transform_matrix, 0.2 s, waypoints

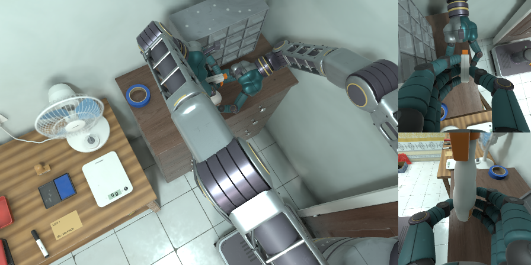R 866 24 967, 7 84 -53, 100 -8 0, 51, tips 0 -41 231, 37 41 235, 0 39 235, -37 35 234. L 872 56 1161, -10 -51 -85, -98 20 -1, 18, tips 0 25 231, 37 -22 234, 0 -21 234, -37 -21 234. Camera 434 400 2095, 28 -21 -94, -49 -87 4
right matrix: 0.039 0.997 0.066 0.866 0.531 -0.077 0.844 0.024 0.846 0.002 -0.532 0.967; gripper: 0.051; thumb: 0.000 -0.041 0.231; index: 0.037 0.041 0.235; middle: 0.000 0.039 0.235; ring: -0.037 0.035 0.234
left matrix: -0.174 -0.980 -0.099 0.872 -0.837 0.200 -0.510 0.056 0.519 -0.006 -0.855 1.161; gripper: 0.018; thumb: 0.000 0.025 0.231; index: 0.037 -0.022 0.234; middle: 0.000 -0.021 0.234; ring: -0.037 -0.021 0.234

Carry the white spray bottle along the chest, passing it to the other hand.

right matrix: 0.040 0.997 0.066 0.866 0.527 -0.077 0.846 0.023 0.849 0.001 -0.529 0.969; gripper: 0.036; thumb: 0.000 -0.021 0.225; index: 0.037 0.030 0.232; middle: 0.000 0.026 0.232; ring: -0.037 0.024 0.231
left matrix: -0.175 -0.979 -0.100 0.870 -0.837 0.202 -0.509 0.056 0.519 -0.005 -0.855 1.163; gripper: 0.003; thumb: 0.000 0.005 0.223; index: 0.037 -0.011 0.230; middle: 0.000 -0.011 0.230; ring: -0.037 -0.011 0.230
